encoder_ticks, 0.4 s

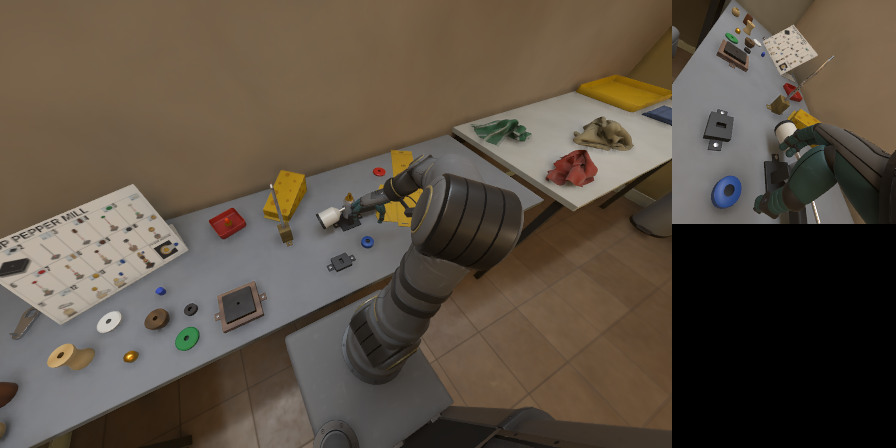R joints 88 9 44 118 36 64 -113, 355 -152 117, 1 2 -100, 64 77 3, 61, tips 13 2 105, 20 76 106, 6 76 106. Torso joints 353. Base. Head -26 52. Camera 7 125 638, 56 -27 -79, -44 -90 0
3046,2149,2544,3389,2461,2780,765,61,13,2,105,20,76,106,6,76,106,353,0,0,2048,1752,2637

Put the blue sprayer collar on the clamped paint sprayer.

2995,2310,2527,3365,2293,2761,644,61,13,3,105,20,76,106,5,77,105,354,0,0,2048,1753,2637
